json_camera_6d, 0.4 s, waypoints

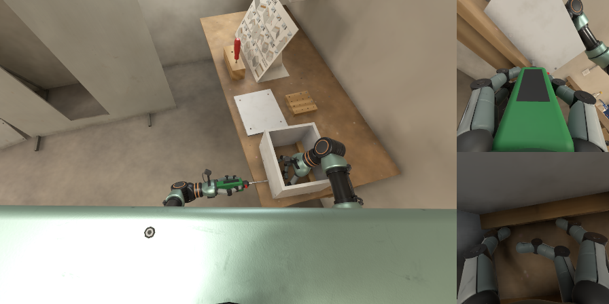R 217 96 792, -47 44 77, -6 -88 47, 43, tips 0 -46 145, 12 45 147, -12 -17 119. L 41 133 777, 99 -13 6, 10 31 -95, 35, tips 0 27 145, 12 -26 146, -12 -25 146. Base. Camera 773, 0 -42 -91
{"right": {"position": [0.217, 0.096, 0.792], "rotation": [-0.883, -0.173, -0.436, -0.061, -0.879, 0.472], "gripper": 0.043, "thumb": [0.000, -0.046, 0.145], "index": [0.012, 0.045, 0.147], "middle": [-0.012, -0.017, 0.119]}, "left": {"position": [0.041, 0.133, 0.777], "rotation": [-0.104, -0.942, -0.318, 0.101, 0.308, -0.946], "gripper": 0.035, "thumb": [0.000, 0.027, 0.145], "index": [0.012, -0.026, 0.146], "middle": [-0.012, -0.025, 0.146]}, "base": [0.000, 0.000, 0.000]}

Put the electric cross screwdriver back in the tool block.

{"right": {"position": [0.219, 0.095, 0.792], "rotation": [-0.880, -0.181, -0.438, -0.054, -0.880, 0.473], "gripper": 0.043, "thumb": [0.000, -0.047, 0.145], "index": [0.012, 0.044, 0.147], "middle": [-0.012, -0.016, 0.119]}, "left": {"position": [0.040, 0.131, 0.775], "rotation": [-0.097, -0.935, -0.341, 0.107, 0.331, -0.937], "gripper": 0.020, "thumb": [0.000, -0.016, 0.120], "index": [0.012, 0.009, 0.131], "middle": [-0.012, 0.009, 0.131]}, "base": [0.000, 0.000, 0.001]}
